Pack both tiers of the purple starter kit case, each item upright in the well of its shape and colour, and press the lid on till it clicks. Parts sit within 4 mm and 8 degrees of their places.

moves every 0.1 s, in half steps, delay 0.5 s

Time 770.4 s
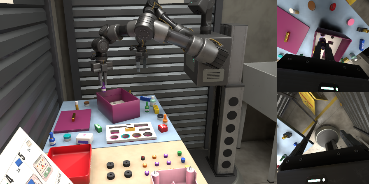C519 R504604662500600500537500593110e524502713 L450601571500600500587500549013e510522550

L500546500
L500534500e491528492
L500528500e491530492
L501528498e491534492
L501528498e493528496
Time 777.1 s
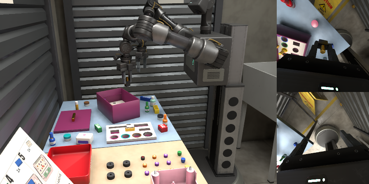C519 R504604662500600500537500593110e523502713 L481607601501600505580497560031e510524547

L474570433509508501500
L484582459
L491574480502502501500
L498554496
L500532500
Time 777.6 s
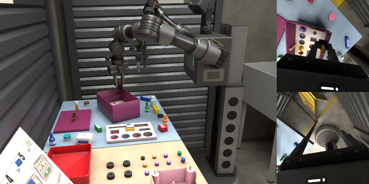C519 R504604662500600500537500593110e523502713 L471605577502599515585491551031e514523525

L501514498
L501506498
hold
hold
hold
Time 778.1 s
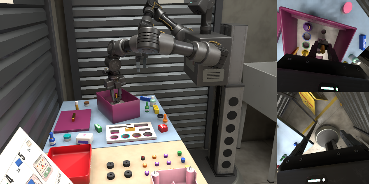C519 R504604662500600500537500593110e524502713 L468622569502598518587489548031e512535518

L500506500
L500514500
L500514500
L498508499
L499502494
L498502492497500501500
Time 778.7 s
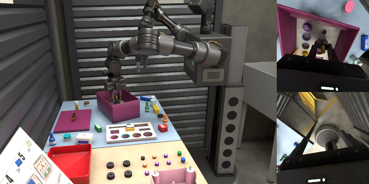C519 R504604662500600500537500593110e523502713 L468624569502598518587489548031e512536518

L499502494492500502500
L500504500483500501500
L500508504475500503500
L500510507470500502500
L501506506480500501500
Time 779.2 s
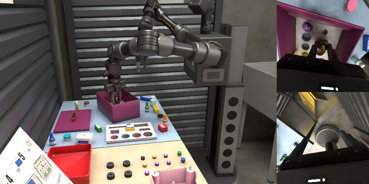C519 R504604662500600500537500593110e523502713 L467626568502598518587489548031e511537517

hold
hold
hold
hold
hold
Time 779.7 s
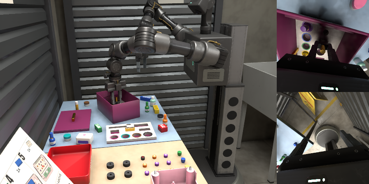C519 R504604662500600500537500593110e524502713 L467628569500600500587500549031e509535527

L501502503
hold
hold
hold
L500504500
